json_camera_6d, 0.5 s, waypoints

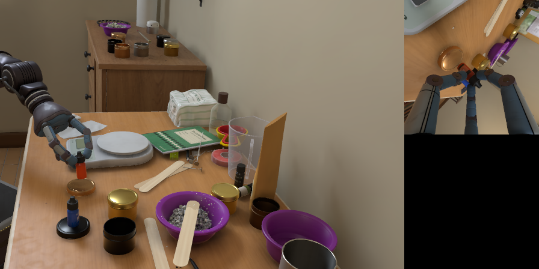R -281 53 931, 60 77 -21, 52 -58 -63, 22, tips 0 -19 145, 17 9 146, -17 9 146. Camera 1203, 10 -91 -40
{"arm": {"position": [-0.281, 0.053, 0.931], "rotation": [0.611, -0.266, 0.746, 0.520, -0.576, -0.631], "gripper": 0.022, "thumb": [0.000, -0.019, 0.145], "index": [0.017, 0.009, 0.146], "middle": [-0.017, 0.009, 0.146]}}

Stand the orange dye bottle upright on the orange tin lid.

{"arm": {"position": [-0.281, 0.072, 0.938], "rotation": [0.617, -0.270, 0.739, 0.575, -0.487, -0.658], "gripper": 0.020, "thumb": [0.000, -0.019, 0.145], "index": [0.015, 0.009, 0.145], "middle": [-0.014, 0.008, 0.145]}}
